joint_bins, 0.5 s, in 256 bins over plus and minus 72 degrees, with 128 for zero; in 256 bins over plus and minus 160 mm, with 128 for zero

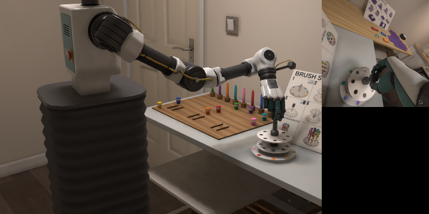R joints 52 -1 44 -37 -107 104, 575 -322 154, 1 0 -100, -34 -94 0, 21, tips 13 28 124, 25 64 125, 6 65 125, -10 43 56, -22 42 51. Torso joints 402. Base. Camera -415 -1450 691, 40 86 -32, 90 -43 -3

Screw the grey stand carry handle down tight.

131 128 123 130 126 134 17 128 128 128 128 128 128 128 128 128 128 128 128 128 128 128 128 128 128 128
